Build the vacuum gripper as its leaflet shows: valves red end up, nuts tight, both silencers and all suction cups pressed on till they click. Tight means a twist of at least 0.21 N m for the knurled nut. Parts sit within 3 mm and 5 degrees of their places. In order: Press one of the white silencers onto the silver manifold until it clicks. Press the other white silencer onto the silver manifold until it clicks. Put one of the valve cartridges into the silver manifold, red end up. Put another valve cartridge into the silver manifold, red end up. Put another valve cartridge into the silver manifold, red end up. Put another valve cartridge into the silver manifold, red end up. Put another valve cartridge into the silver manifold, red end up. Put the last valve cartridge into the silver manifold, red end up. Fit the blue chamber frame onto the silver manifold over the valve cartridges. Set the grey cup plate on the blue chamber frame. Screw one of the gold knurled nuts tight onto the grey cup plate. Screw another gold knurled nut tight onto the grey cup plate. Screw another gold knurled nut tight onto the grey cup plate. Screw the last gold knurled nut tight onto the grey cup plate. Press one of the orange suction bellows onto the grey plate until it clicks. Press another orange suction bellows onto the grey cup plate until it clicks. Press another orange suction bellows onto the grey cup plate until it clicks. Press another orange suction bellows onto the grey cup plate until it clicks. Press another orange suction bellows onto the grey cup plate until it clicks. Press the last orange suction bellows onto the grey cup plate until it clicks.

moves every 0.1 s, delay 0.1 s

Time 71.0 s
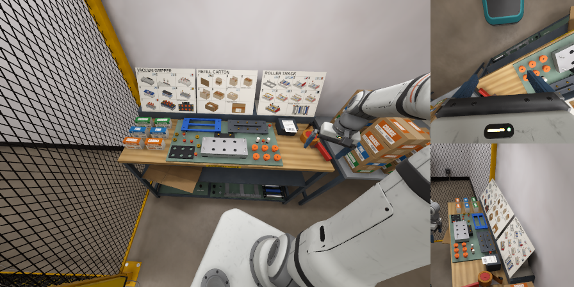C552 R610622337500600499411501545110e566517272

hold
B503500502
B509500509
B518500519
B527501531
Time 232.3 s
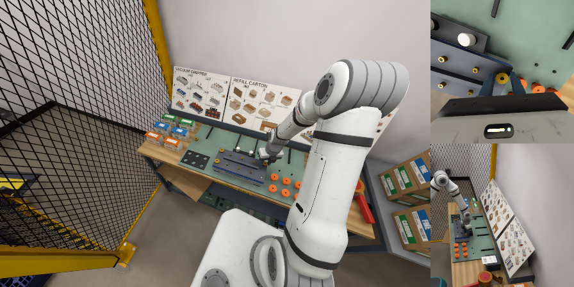C552 R569675353501600500599500514035e561535309

R500500500500441500500
R500500500500441500500
R500500500500441500500
R500500500500441500500
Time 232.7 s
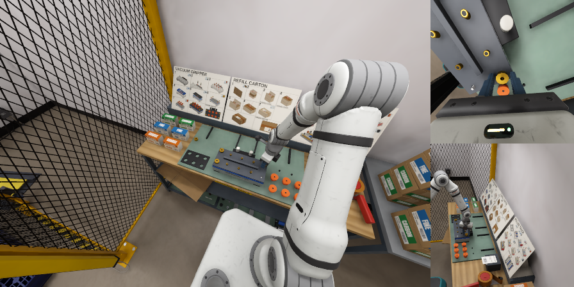C552 R569675353501600500557500582035e561535310

R500500500499441500500
R500500500499441500500
R500499500500441500500
R500499500500441500500
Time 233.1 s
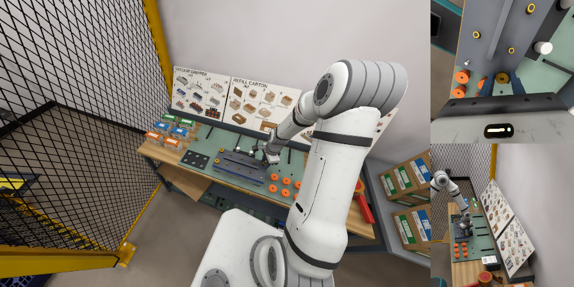C552 R569675353501600499477501597035e561536310

R500499499500441500500
R500500500500441500500
R500500500500441500500
R500500500499441500500
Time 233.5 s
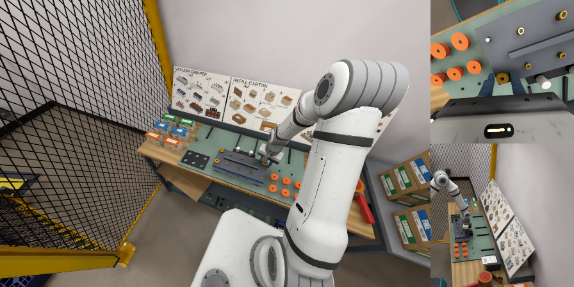C552 R570675353501600500413501549035e561535309

R500500500499441500500
R500500500500441500500
R500500500500441500500
R500500499500441500500
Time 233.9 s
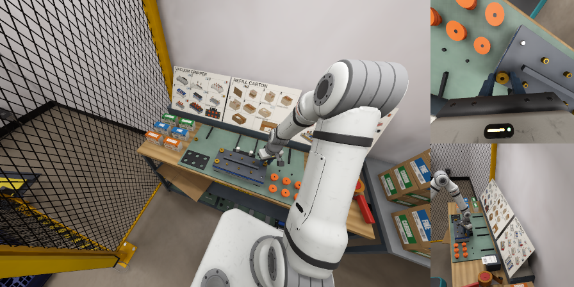C552 R569675353500600500405500468035e561535310

R500500500500441500500
R500499500500441500500
R500499500500441500500
R500500500500441500500
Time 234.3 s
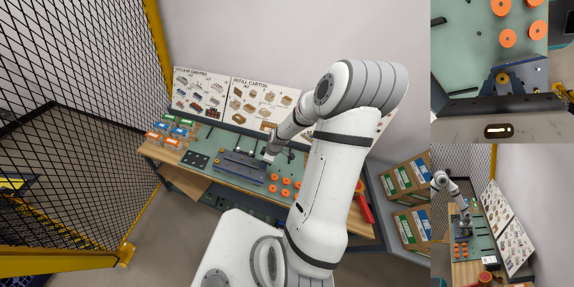C552 R569675353500600500461500408035e561535310

R500500500500441500500
R500500500500441500500
R500500500500440500500
R500500499500453500500
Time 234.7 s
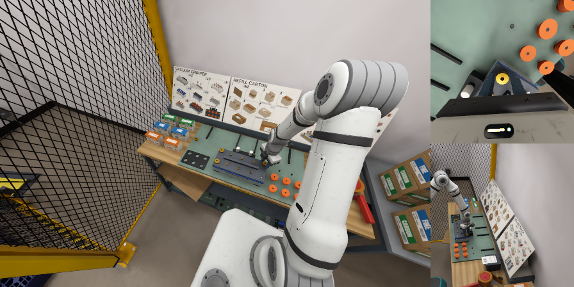C552 R569675353500600500542499409035e561535310

R500500500500476500500
R500499500500493500500
hold
hold
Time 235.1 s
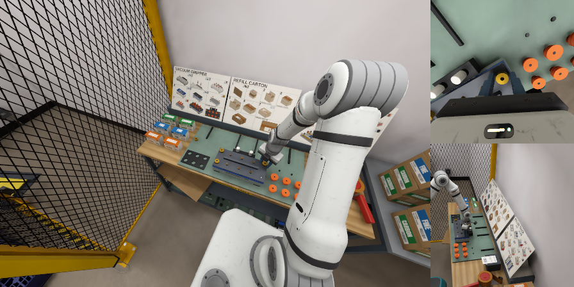C552 R570675353500600500569499427035e561535310

R500500499500501500465
hold
R500500500500500500500
hold
hold
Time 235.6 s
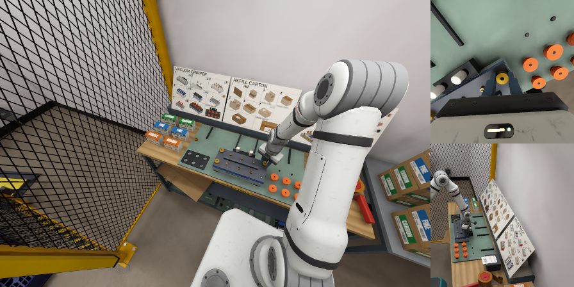C552 R570675353500600500568499427026e561535310

hold
R500500500500513500500
R500500500500535500500
R500500500500552500500
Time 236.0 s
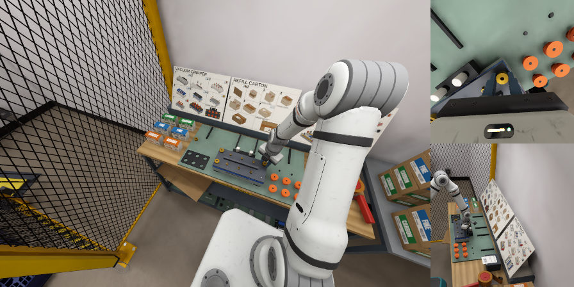C552 R569675353500600500559499419025e561535310

R500500500500558500500
R500500500500559500500
R500500500500559500500
R500500500500559500500
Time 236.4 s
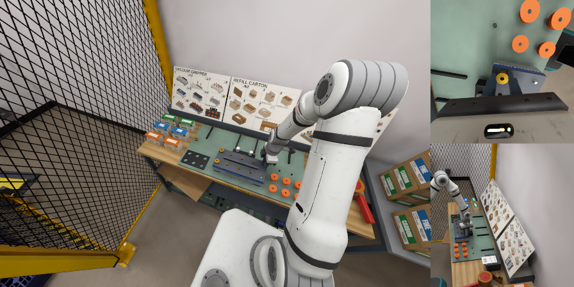C552 R569675353500600499482500402025e561535310

R500500500500559500500
R500500500500559500500
R500500500500559500500
R500500500500559500500
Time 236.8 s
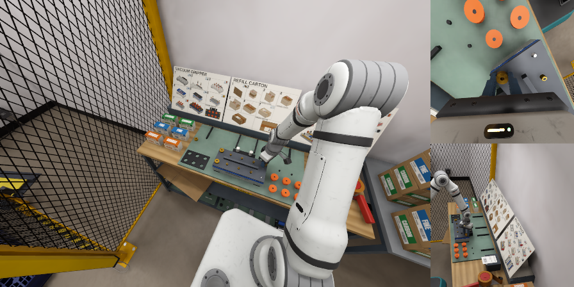C552 R569675353500600500415500447025e561535310

R500500500500559500500
R500500500500559500500
R500500500500559500500
R500500500500559500500
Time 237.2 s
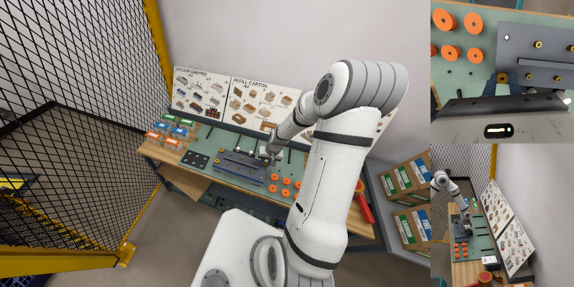C552 R569675353500600500404500528025e561535310

R500500500500559500500
R500500500500559500500
R501500500500559500500
R501500500500559500500
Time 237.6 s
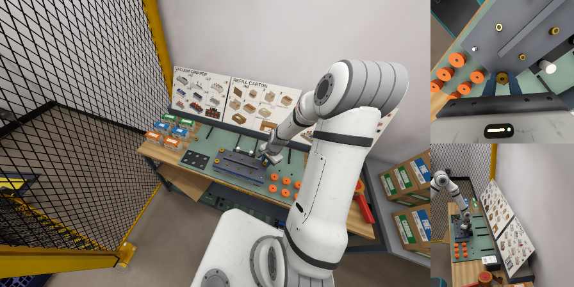C552 R569675353500600500456500590025e561535310

R501500500500559500500
R501500500500559500500
R501500500500559500500
R501500500500559500500
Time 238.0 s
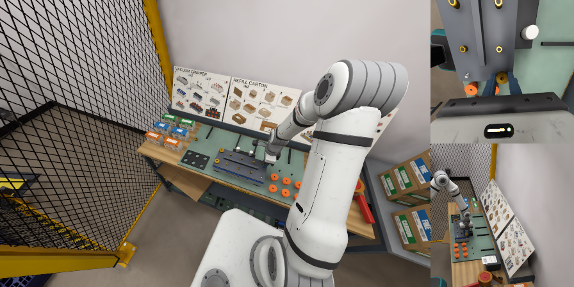C552 R570675353500600500537500593025e562535310

R500500500500559500500
R500500500500559500500
R500500500500559500500
R500500500500547500500
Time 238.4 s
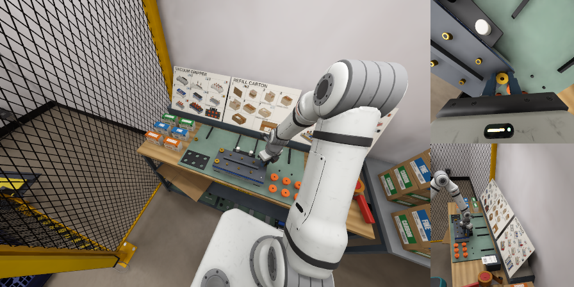C552 R569675353500600500590500545025e561536310

R500500500500525500500
hold
hold
hold
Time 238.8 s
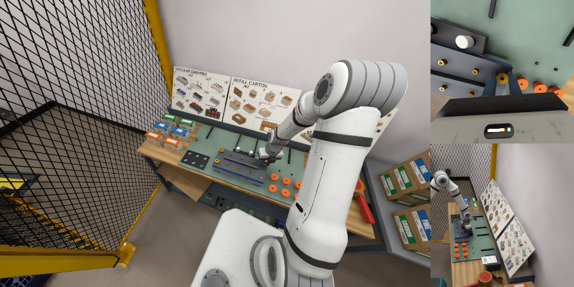C552 R569675353501600500600499503025e561536310

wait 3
R500501500
hold
hold
R500501500500500500515
R500501500500500500510
hold
hold
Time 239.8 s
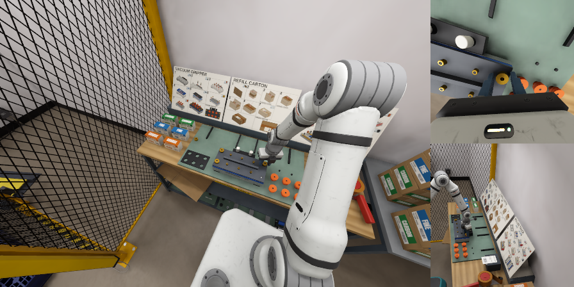C552 R569675353500600500600500503040e561536310

R500499499500487500500
R500499500500465500500
R500499500500448500500
R500499500500442500500
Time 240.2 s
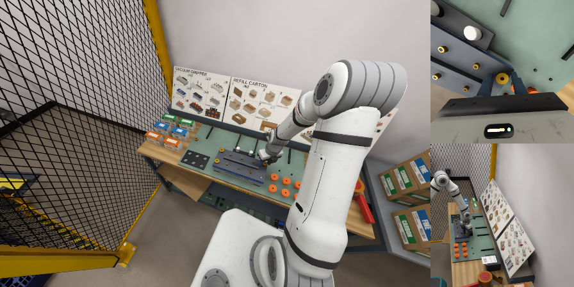C552 R569675353501600500594500534037e561536310

R500500500500441500500
R500500500500441500500
R500500500500441500500
R500499500499441500500
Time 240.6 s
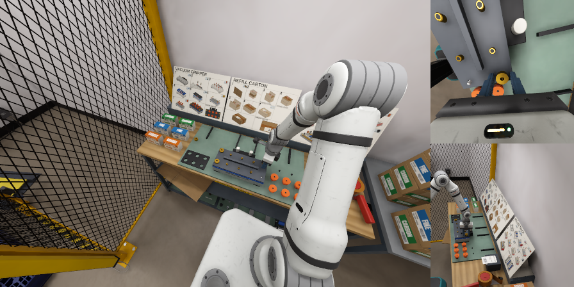C552 R569675353501600500538500592035e561536310

R500500500499441500500
R500500500500441500500
R500500499500441500500
R500499499500441500500
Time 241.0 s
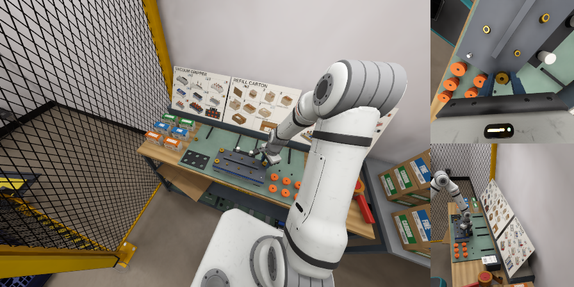C552 R569675353501600500457500590035e561536310

R500500500500441500500
R500500500500441500500
R500500500500441500500
R500500500500441500500
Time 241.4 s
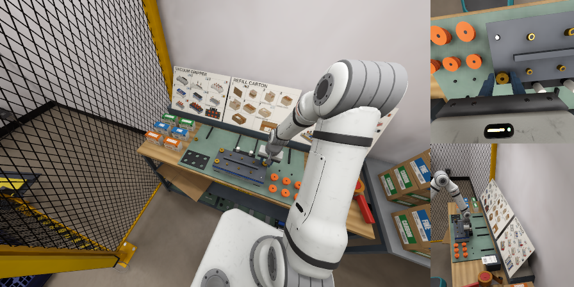C552 R569675353500600500404500528035e561536310

R500500500500441500500
R500500500499441500500
R500499500500441500500
R500500500500441500500
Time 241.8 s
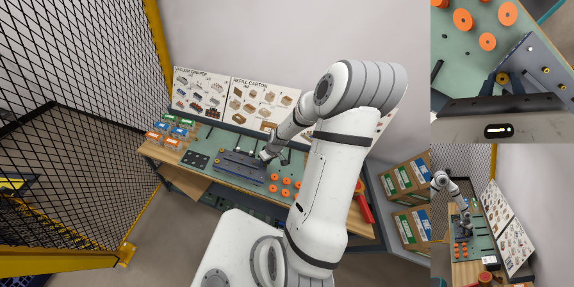C552 R569675353500600499415500448035e561536310

R500500499500441500500
R500500500500441500500
R500499500500441500500
R500499500500441500500
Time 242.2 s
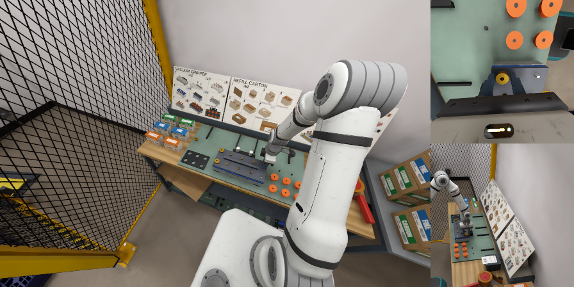C552 R569675353500600500481500402035e561536310

R500500500500441500500
R500500500500441500500
R500500500500453500500
R500500500500475500500
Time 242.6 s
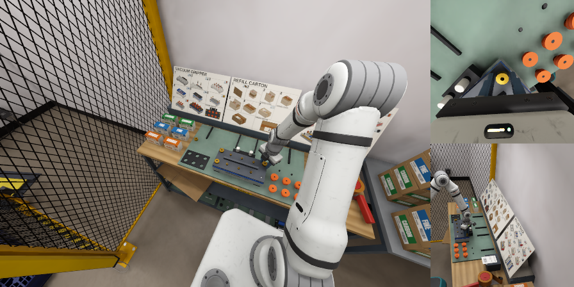C552 R570675353500600499560499420035e561536310

hold
hold
hold
R500499499500501500465
hold
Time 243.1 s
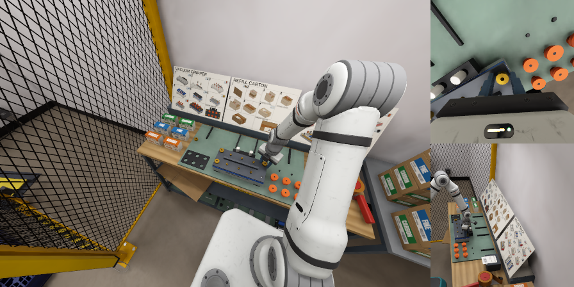C552 R570675353500600499569499428035e561536310

hold
R500500500
hold
hold
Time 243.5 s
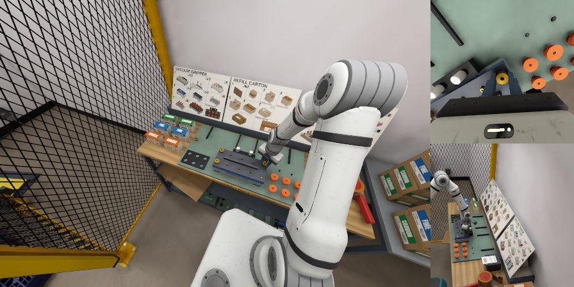C552 R570675353500600499569499427025e561536310

R500500500500511500500
R500500500500532500500
R500500500500548500500
R500500500500554500500
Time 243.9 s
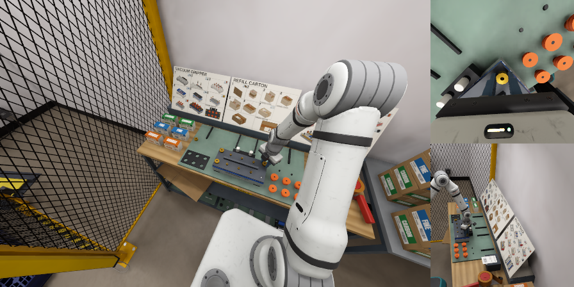C552 R569675353500600499546499411025e561536310

R500500500500555500500
R500500500500556500500
R500500500500556499500
R500500500500555499500
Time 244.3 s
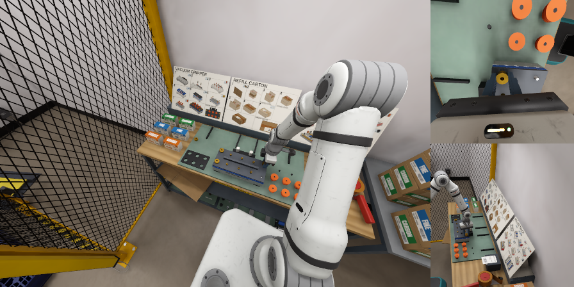C552 R569675353500600499470499405025e561536310

R500500500500555499500
R500500500500555500500
R500500500500555500500
R500500500500555499500
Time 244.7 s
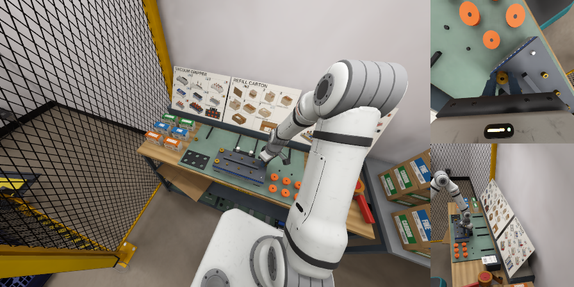C552 R569675353500600499411500454025e561536310

R500500500500555499500
R500500500500555499500
R500500500500555500500
R500500500500555500500
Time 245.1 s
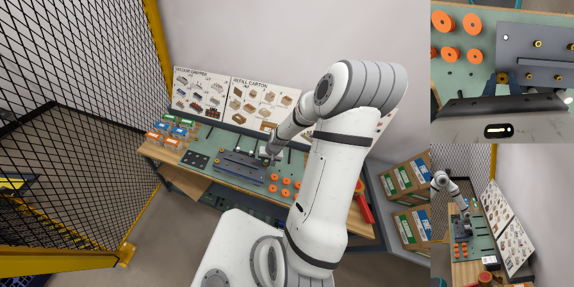C552 R569675353500600500404500529025e561536310

R501500500500555499500
R501500500500555500500
R501500500500556500500
R501500500500555500500
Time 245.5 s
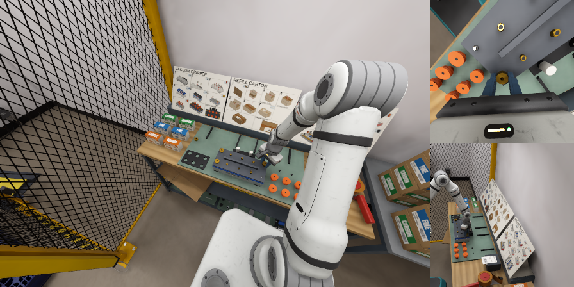C552 R570675353500600500453500588025e562536310

R501500500500555500500
R501500500500555500500
R501500500500544500500
R501500500500524500500
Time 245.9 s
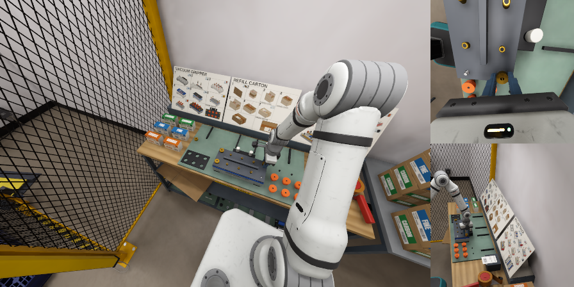C552 R570675353500600500526500597025e562536310

hold
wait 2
R500500500500502500516
hold
hold
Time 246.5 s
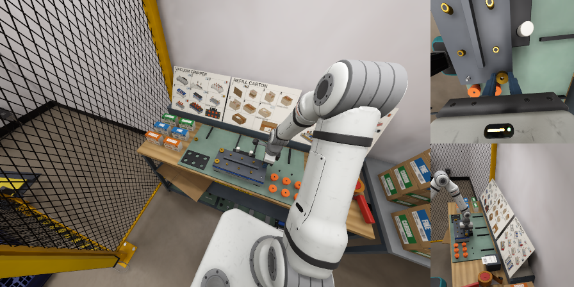C552 R570675353500600500537500593025e561536310

hold
hold
hold
R500498500500499500500
R499494500500495500500
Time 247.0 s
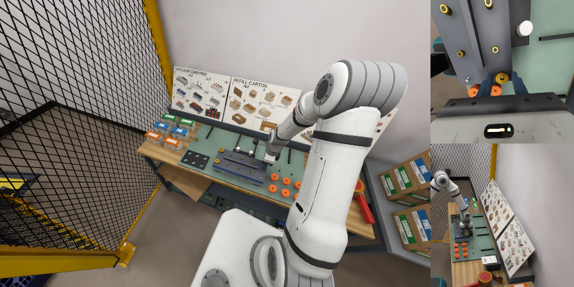C552 R570675353500600500538500592041e561536310

R496488502500490500500
R491484505500485500500
R484483509500481500500
R477485513500480500500
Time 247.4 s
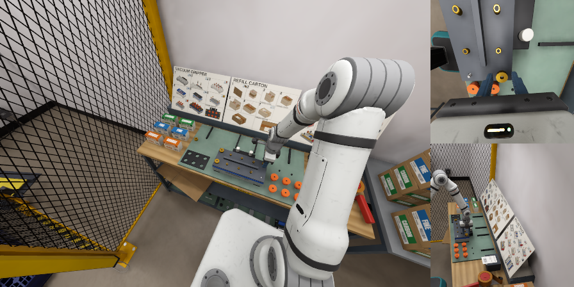C552 R568671354500600500526500597041e560534307

R469488518500480500500
R462492522500480500500
R457497525499480500500
R453500527499480500500
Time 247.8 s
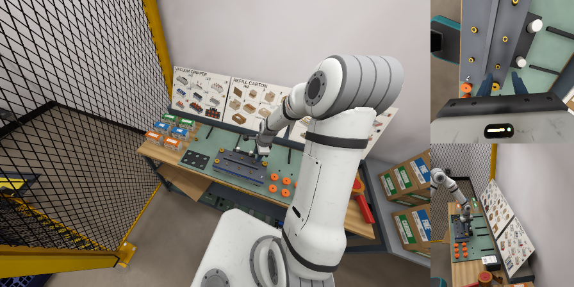C552 R556666361501600500498500600041e553533307

R453502527500481501500
R454503526501480501500
R457503525500480501500
R457503524500480500500
